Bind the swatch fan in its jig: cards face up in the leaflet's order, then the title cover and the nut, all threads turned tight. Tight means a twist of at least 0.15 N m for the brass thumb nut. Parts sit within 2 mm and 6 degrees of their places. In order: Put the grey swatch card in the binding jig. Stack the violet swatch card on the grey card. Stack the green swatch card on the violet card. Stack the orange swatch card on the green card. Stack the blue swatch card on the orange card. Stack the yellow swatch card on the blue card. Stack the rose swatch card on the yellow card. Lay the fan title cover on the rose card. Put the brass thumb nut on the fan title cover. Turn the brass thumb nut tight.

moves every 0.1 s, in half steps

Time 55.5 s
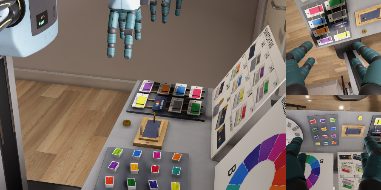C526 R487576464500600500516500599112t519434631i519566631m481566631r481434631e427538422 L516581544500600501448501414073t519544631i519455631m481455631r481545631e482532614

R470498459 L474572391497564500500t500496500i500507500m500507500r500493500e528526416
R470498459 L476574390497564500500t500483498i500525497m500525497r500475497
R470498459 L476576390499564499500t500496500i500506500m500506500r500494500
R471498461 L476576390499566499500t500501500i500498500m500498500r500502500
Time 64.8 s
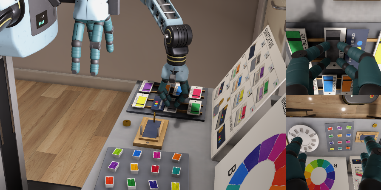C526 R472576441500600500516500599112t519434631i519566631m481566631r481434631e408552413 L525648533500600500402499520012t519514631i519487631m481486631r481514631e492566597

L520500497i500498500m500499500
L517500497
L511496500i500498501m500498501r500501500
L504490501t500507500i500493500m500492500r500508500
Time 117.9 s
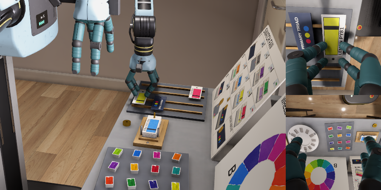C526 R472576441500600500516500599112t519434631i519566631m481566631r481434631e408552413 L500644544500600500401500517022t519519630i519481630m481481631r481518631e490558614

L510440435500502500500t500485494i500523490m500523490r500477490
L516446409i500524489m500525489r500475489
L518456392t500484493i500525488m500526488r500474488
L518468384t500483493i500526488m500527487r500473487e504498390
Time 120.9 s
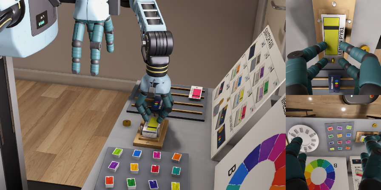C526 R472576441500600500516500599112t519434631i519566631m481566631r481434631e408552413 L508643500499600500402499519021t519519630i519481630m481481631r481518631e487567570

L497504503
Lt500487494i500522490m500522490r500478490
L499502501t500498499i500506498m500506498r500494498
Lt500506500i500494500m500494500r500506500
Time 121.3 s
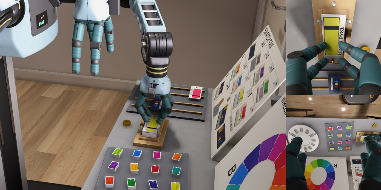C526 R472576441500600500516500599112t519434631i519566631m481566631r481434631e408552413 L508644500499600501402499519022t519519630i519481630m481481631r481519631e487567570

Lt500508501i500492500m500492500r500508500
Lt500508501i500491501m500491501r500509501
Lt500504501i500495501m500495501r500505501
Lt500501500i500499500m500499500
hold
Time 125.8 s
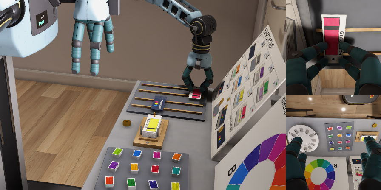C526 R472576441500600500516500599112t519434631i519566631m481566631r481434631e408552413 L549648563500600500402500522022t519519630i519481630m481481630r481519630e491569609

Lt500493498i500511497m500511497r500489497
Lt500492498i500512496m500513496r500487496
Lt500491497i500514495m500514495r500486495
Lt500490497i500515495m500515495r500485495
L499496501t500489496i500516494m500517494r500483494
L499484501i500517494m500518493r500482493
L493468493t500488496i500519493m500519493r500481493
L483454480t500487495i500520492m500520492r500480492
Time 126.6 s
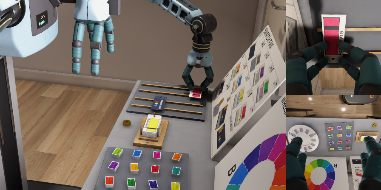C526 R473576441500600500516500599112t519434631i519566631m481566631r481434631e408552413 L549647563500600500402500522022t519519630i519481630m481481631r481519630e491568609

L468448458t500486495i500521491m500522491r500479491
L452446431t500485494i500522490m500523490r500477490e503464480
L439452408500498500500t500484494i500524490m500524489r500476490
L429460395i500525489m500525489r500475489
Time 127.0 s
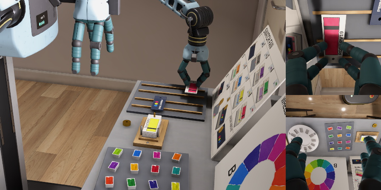C526 R472576441500600500516500599112t519434631i519566631m481566631r481434631e408552413 L542638554500600500402500522022t519519630i519481630m481481631r481519630e492563608

L425470391t500483493i500526488m500526488r500474488
L423476389t500482493i500527487m500528487r500473487
L425482388t500481492i500528486m500529486r500472486
L425486388i500529486m500530485r500471486
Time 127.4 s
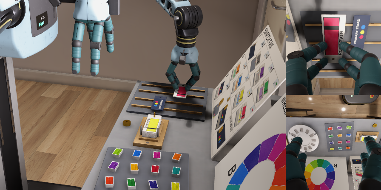C526 R472576441500600500516500599112t519434631i519566631m481566631r481434631e408552413 L531634535500600501402500521022t519519630i519481630m481481631r481519630e492560599

L423492387499498501500
L423496387
L423500387
L425504388
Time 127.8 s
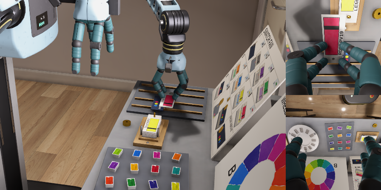C526 R472576441500600500516500599112t519434631i519566631m481566631r481434631e408552413 L519633516500600501402500520021t519519630i519481630m481481631r481519630e491560585

L432508401
L445512422
L462516447499500499500
L477518469499498499500
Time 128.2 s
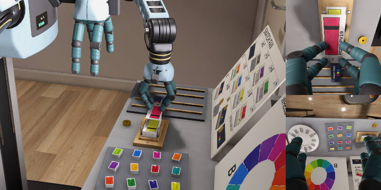C526 R472576441500600500516500599112t519434631i519566631m481566631r481434631e409552414 L510635502500600501402499520021t519519630i519481630m481481631r481519630e488563573

L487516485
hold
hold
hold
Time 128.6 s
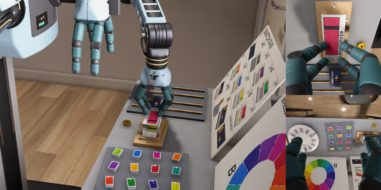C526 R472576441500600500516500599112t519434631i519566631m481566631r481434631e409552414 L508637500500600500402500519021t519519630i519481630m481481631r481519630e487564571

hold
L499504504
L499510504
L497518503
L499520501
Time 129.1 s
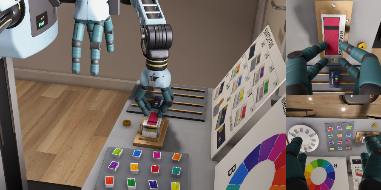C526 R472576441500600500516500599112t519434631i519566631m481566631r481434631e409552413 L508639500500600500402500519021t519519630i519481630m481481631r481519630e487565571

L499522501
L499522501500500500500
hold
hold
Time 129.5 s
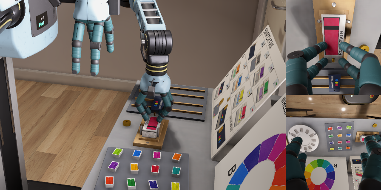C526 R472576441500600500516500599112t519434631i519566631m481566631r481434631e409552413 L508642500500600501402500519021t519519630i519481630m481481631r481519630e487567570

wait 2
L499500504
hold
Lt500486494i500522490m500522490r500478490
L499500501t500498499i500506498m500506498r500494498
Lt500506500i500494500m500494500r500506500
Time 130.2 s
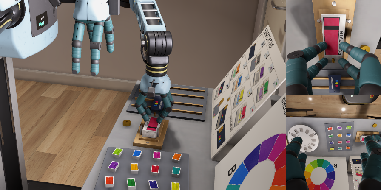C526 R472576441500600500516500599112t519434631i519566631m481566631r481434631e409552413 L508643500500600501402500519022t519519630i519481630m481481631r481519630e487567570

Lt500508501i500492501m500492501r500508501
Lt500508501i500491501m500491501r500509501
Lt500503501i500495501m500495501r500505501
Lr500501500
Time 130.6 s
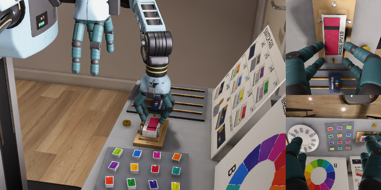C526 R472576441500600500516500599112t519434631i519566631m481566631r481434631e409552413 L508643500500600501402500519037t519526631i519473631m481473632r481526631e487567570

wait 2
L499472507t500504500i500497500m500497500r500504500
L500448520e509466517
L508440555i500497500e521456553
L514452595e527454590
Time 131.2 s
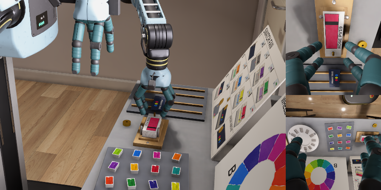C526 R472576441500600500516500599112t519434631i519566631m481566631r481434631e408552413 L509637502500600500402500519043t519530631i519471631m481471632r481529631e488563574

L520474626
L522492641
L522508644501498501500
L521520640
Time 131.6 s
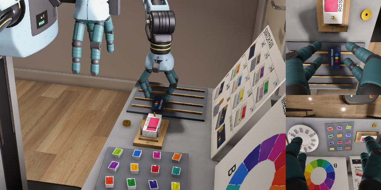C526 R473576441500600500516500599112t519434631i519566631m481566631r481434631e408552413 L512634523501600500402501519044t519530631i519470631m481471632r481530631e492558594

L516530619
L513534593
L507534562
L505532538
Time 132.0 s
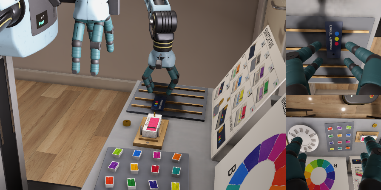C526 R472576441500600500516500599112t519434631i519566631m481566631r481434631e408552413 L515639539500600500402500518044t519530631i519470631m481471632r481530631e491559608

L500522520
hold
hold
hold
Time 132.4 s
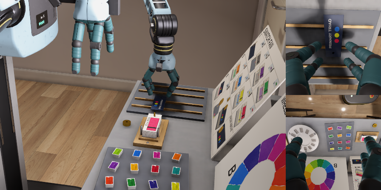C526 R472576441500600500516500599112t519434631i519566631m481566631r481434631e408552413 L515642541500600501402500518044t519530631i519470631m481471632r481530631e491560609

hold
L499516501
L499532501
L499538501
L497532503
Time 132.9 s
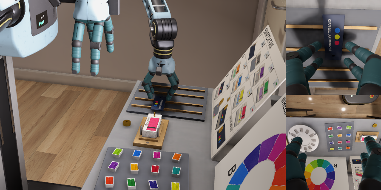C526 R472576441500600500516500599112t519434631i519566631m481566631r481434631e408552413 L515646541500600501402500518044t519530631i519470631m481471632r481530631e492562608

L499520501
hold
hold
Lt500494500i500506500m500507500r500494500
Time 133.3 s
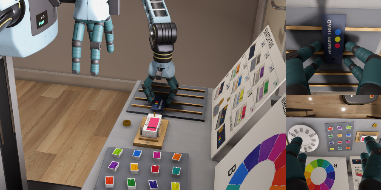C526 R472576441500600500516500599112t519434631i519566631m481566631r481434631e408552413 L515649541500600501402500518044t519530631i519470631m481471632r481530631e492564608

Lt500488500i500512500m500512500r500488500
Lt500488500i500512500r500488500
Lt500495498i500509498m500509497r500492498
hold
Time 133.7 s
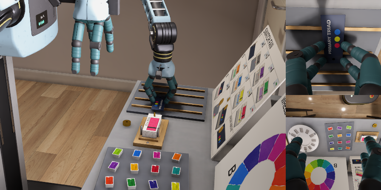C526 R472576441500600500516500599112t519434631i519566631m481566631r481434631e408552413 L515648541500600501402500518027t519521631i519478632m481479632r481521631e492563608

Lt500493498i500512496m500512496r500489497
Lt500493499i500511497m500510497r500490497
Lt500492499i500510497m500511497r500488497
Lt500491498i500512496m500513496r500487496
Lt500491497i500513495m500514495r500486495
Lt500490497i500515495m500516495r500485495
L499496501t500489496i500516494m500517494r500483494
L499484501t500488496i500517494m500518494r500482494
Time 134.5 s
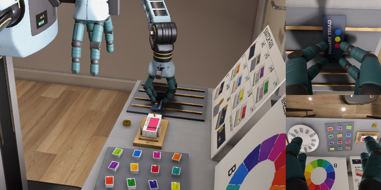C526 R472576441500600500516500599112t519434631i519566631m481566631r481434631e408552413 L515648541500600501402500518022t519519631i519482630m481482631r481519631e492563608

L497466494t500487496i500519493m500520493r500481493e499476499
L494448480t500487495i500520492m500521491r500480492
L491438455t500486495i500521491m500522490r500479491
L485436421t500485494i500523490m500524489r500478490
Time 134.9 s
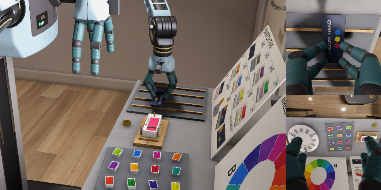C526 R472576441500600500516500599112t519434631i519566631m481566631r481434631e408552413 L515642538500600501402500518021t519519631i519481631m481482631r481519631e492560606

L480444394t500484494m500525489r500476490
L477456374i500525489m500526488r500475489
L475472367t500483493i500526488m500527487r500474488
L474486363497502500500t500482493i500527487m500528486r500473487
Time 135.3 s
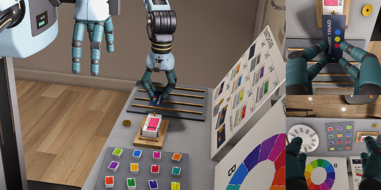C526 R472576441500600500516500599112t519434631i519566631m481566631r481434631e408552413 L512634520500600501402499518021t519519631i519481631m481482631r481519631e492558590

L474500377t500481492i500528486m500529485r500472486
L480510403i500529485m500530484r500471485
L485516435t500480491i500531484m500532483r500470484
L491520463
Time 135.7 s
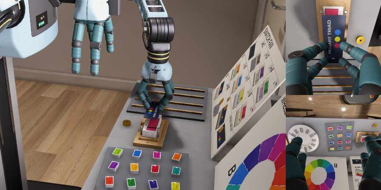C526 R472576441500600500516500599112t519434631i519566631m481566631r481434631e409552413 L509635502499600501402499519021t519519631i519482631m481482631r481519631e488562574

L497518483
L497512494
L499506499
hold
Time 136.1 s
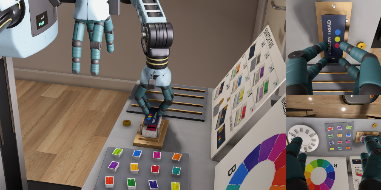C526 R472576441500600500516500599112t519434631i519566631m481566631r481434631e408552413 L508637500500600500402499519021t519519630i519482631m481482631r481519631e487564571

hold
hold
L497504503500502497500
L497508503
L497514503
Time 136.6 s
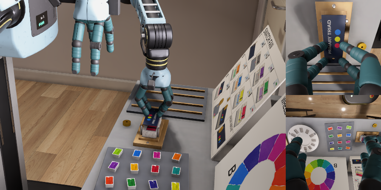C526 R472576441500600500516500599112t519434631i519566631m481566631r481434631e408552413 L508638499500600500402500520021t519519630i519482631m481482631r481519631e487564571

L497516503
L497518503
L499518501
hold
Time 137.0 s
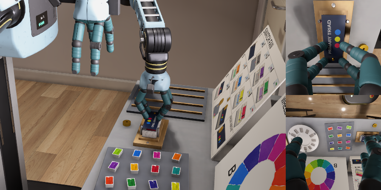C526 R472576441500600500516500599112t519434631i519566631m481566631r481434631e408552413 L508641499501600500402501520021t519519630i519482631m481482631r481519631e487566571

L500506503
hold
hold
hold
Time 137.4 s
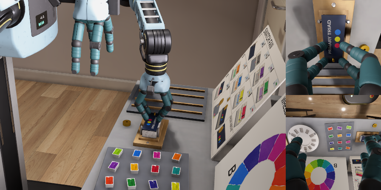C526 R472576441500600500516500599112t519434631i519566631m481566631r481434631e408552413 L508642499501600500402501520021t519519630i519481631m481482631r481519631e487566570

L497496503
L497492503
L499492501
hold
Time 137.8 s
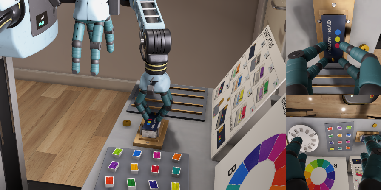C526 R472576441500600500516500599112t519434631i519566631m481566631r481434631e408552413 L508641500501600500402501520021t519519630i519481631m481482631r481519631e487566571

L500496503
L497498503
hold
L496498501
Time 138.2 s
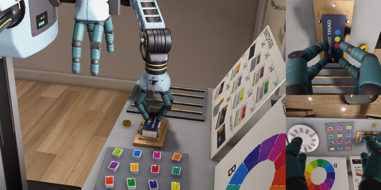C526 R472576441500600500516500599112t519434631i519566631m481566631r481434631e408552413 L508641499501600500402501520021t519519630i519481631m481482631r481519631e487566571

hold
L499500501
L500502503
L500506503
hold
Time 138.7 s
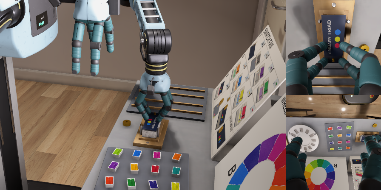C526 R472576441500600500516500599112t519434631i519566631m481566631r481434631e408552413 L508642499501600500402501520021t519519630i519481631m481482631r481519631e487566571

hold
L497500503
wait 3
Lt500482492i500528486m500529485r500472486
Lt500491497i500515494m500515494r500485494
Lt500503500i500499499m500499499r500501499
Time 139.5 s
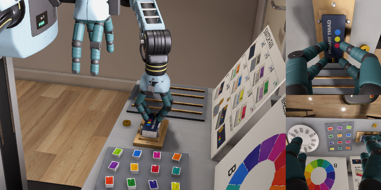C526 R472576441500600500516500599112t519434631i519566631m481566631r481434631e408552413 L508642500501600500402501520021t519519630i519481631m481482631r481519631e487566571

Lt500507501i500493500m500492500r500507500
Lt500508501i500491500m500491500r500508500
Li500492501
Lt500502500i500497500m500497500r500503500
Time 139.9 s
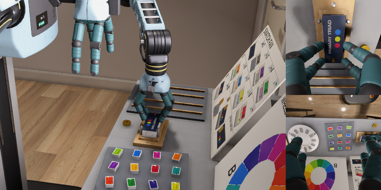C526 R472576441500600500516500599112t519434631i519566631m481566631r481434631e408552413 L508642500501600500402501520036t519526631i519475631m481474631r481525631e487566571

Li500499500
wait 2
L499490501t500497500i500503500m500503500r500497500
L499482501500494500500t500493498i500510498m500510498r500490498
L496470501503464500500t500497499i500504499m500504499r500496499
